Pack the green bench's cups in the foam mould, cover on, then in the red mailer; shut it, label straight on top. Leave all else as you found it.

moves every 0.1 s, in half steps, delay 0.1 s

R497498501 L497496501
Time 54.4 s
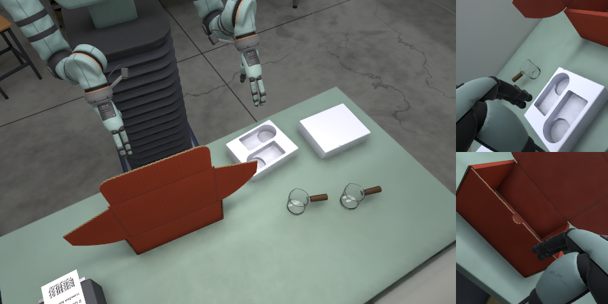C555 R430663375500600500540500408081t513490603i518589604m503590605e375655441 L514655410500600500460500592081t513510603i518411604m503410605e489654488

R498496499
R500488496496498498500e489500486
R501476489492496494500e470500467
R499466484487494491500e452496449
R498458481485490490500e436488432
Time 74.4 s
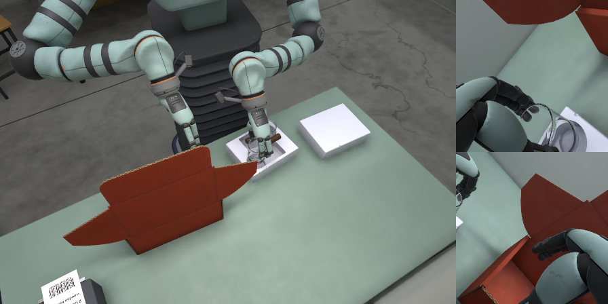C555 R474648367500600500548500412081t513490603i518589604m503590605e389613395 L518670373500600500458500591044t513490604i518434606m503434605e557640450

hold
L501498503
L502506501501500498500
L504516500502500496500
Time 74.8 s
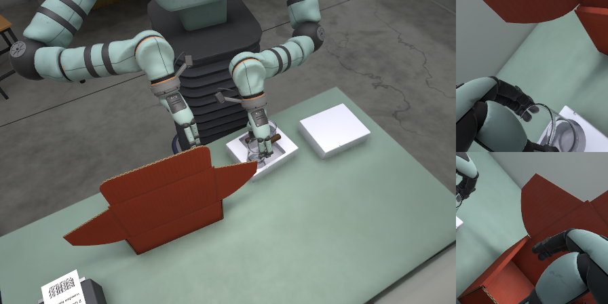C555 R474648367500600500548500412081t513490603i518589604m503590605e389613396 L518671373500600501458500591044t513490604i518434606m503434605e557640450

L502524501
L501530503
L501532503
L501532503t501484498i500511498m501506499
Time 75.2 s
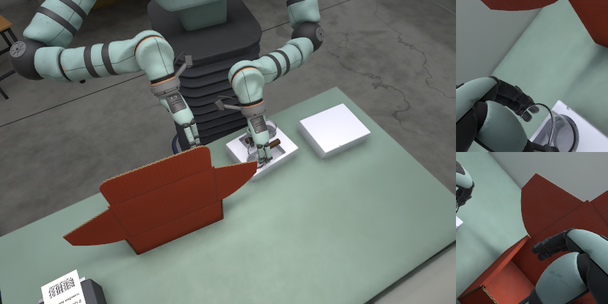C555 R474648367500600500548500412081t513490603i518589604m503590605e389613395 L518678372501600501458500591044t513490604i518434606m503434605e556641450

L501524503t500494500i500504500m500502500
L501514503t500501500i500499500m500499500
Lt500501500m500499500
Lt500501500i500498500m500498500
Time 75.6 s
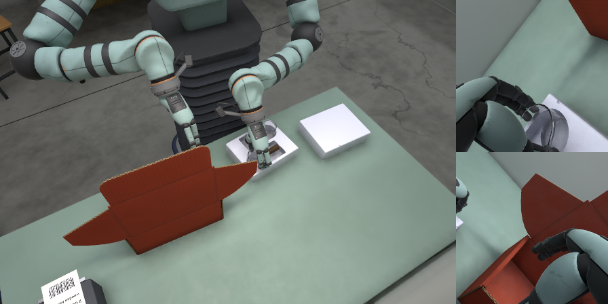C555 R474648367500600500548500412081t513490603i518589604m503590605e389613395 L518682372501600501458500591047t513492605i518432606m503433606e556641451

Lt500502500i500498500m500498500
Lt500505500i500494500m500494500
Lt500506500i500493500m500492500
Lt500503500
R503496504
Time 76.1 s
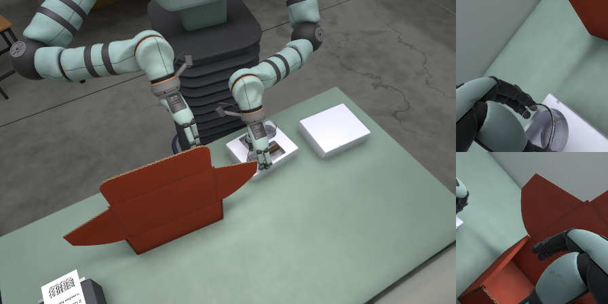C555 R474648367500600500548500412081t513490603i518589604m503590605e389613395 L518682372501600501458500591059t513497605i518426606m503426606e556641451

R521500511507506495500 L501488503
R545504521517514488500 L501478503
R570508534527524482500 L506468505499498502500e508496497
R591512542533530474500 L513460509499496506500
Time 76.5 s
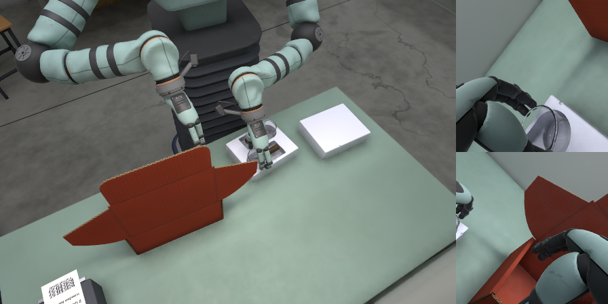C555 R481649370506599509542506409081t513490603i518589604m503590605e397617393 L518679373501600501458500591061t512497605i518425606m503424606e557641451

R602514547537534472500 L544464529500486522500
R602514547539534473500 L577472551501472538500
R603514550539534473500 L597478565500464549500e563528588
R602514552537534472500 L603482570501462552500
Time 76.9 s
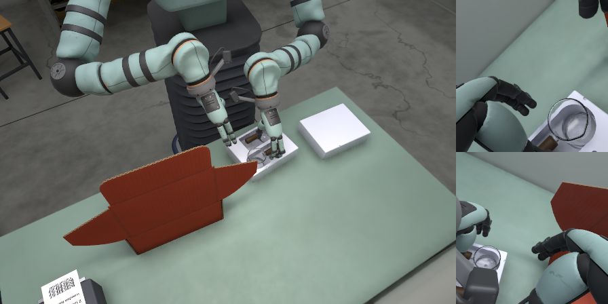C555 R504653380531590532521526406081t513490603i518589604m503590605e415627393 L529672380480598499446490584061t513497605i518425606m503424606e567646464

R600516551538534470500 L605484571502464553500
R599518548540534471500 L603484570501464555500
R599518548540534471500 L601484571501462555500
R598518550538536470500 L599486570502462553500
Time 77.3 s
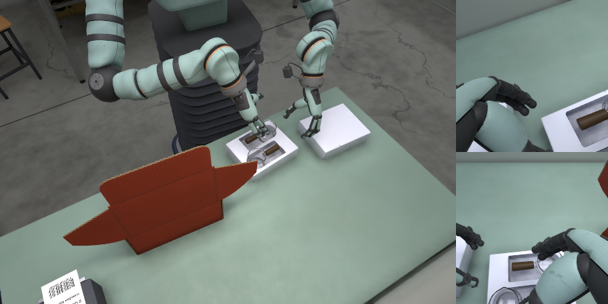C555 R527657391558569544505551414081t513490603i518589604m503590605e431637400 L551668394444582489435464567061t513497605i518424606m503424606e578648487

R598518550537536472500 L599486570502464553500
R598518550537534472500 L599484570501464552500
R591516546534532473500 L597484570501464552500
R578514542530528477500 L593486570502464553500e508484573
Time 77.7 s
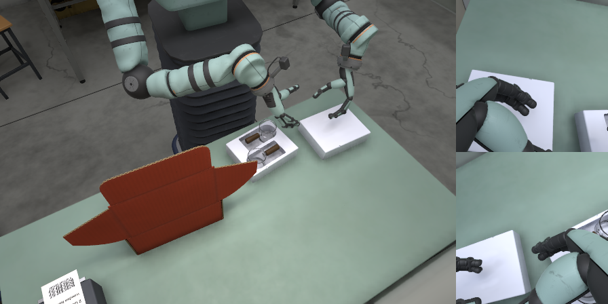C555 R550660402581541542498573432081t513490603i518589604m503590605e446645413 L572665409421555471439437548061t513497605i518424606m503424606e584645507

R545508525519518485500 L577488560501468546500e501488556
R514502507506508492500 L558490545501476534500e501490538
L530492524500488518500
L508494506
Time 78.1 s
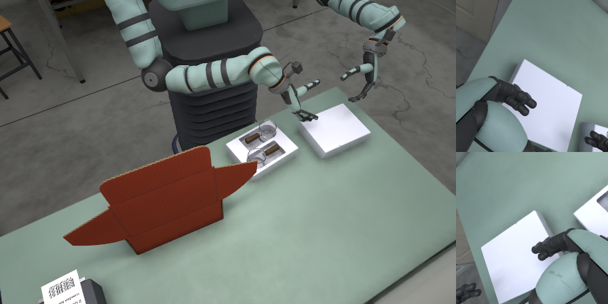C555 R560662407588529537499581441081t513490603i518589604m503590605e450647418 L588662420416529454452420536061t513497605i518424606m503424606e584643517

L499498502
L497498501500500500500
hold
hold
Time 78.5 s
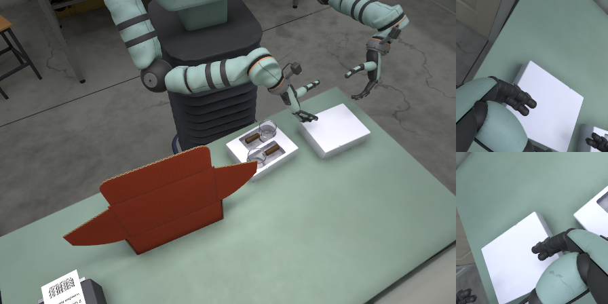C555 R559662406588529537499581441081t513490603i518589604m503590605e450647418 L589662420416528453453419536061t513497605i518424606m503424606e584643517

hold
R494498499 L494498499
hold
R497496501
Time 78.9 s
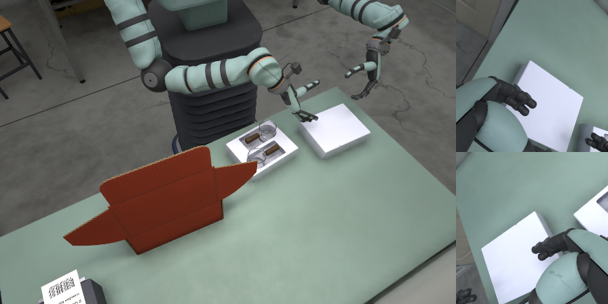C555 R559662406588529537499580441081t513490603i518589604m503590605e449647418 L588662420416528453453419536061t513497605i518424606m503424606e584643517

hold
hold
Lt502499500i500498500
Lt521487500i500491498m500494500
Lt542466492i502472490m500481500
